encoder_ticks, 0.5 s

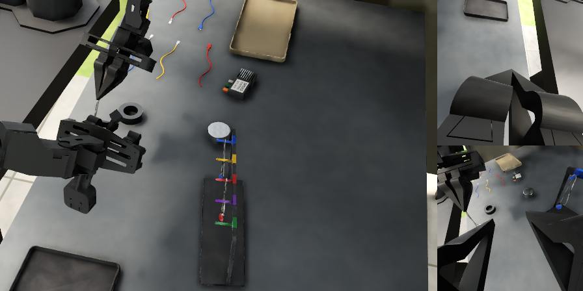R joints 37 25 88 71 40 89, 449 -21 185, 13 86 -50, 99 -15 -1, 44. L joints 36 14 106 56 53 83, 348 98 146, -14 -71 -69, -98 17 2, 0. Camera 788 -796 1034, -15 68 -72, 96 28 7
2470,2333,3055,2852,2504,3058,44,2453,2208,3256,2690,2648,2991,0

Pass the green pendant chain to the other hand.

2487,2324,3070,2858,2500,3048,44,2435,2308,3016,2691,2714,3089,0
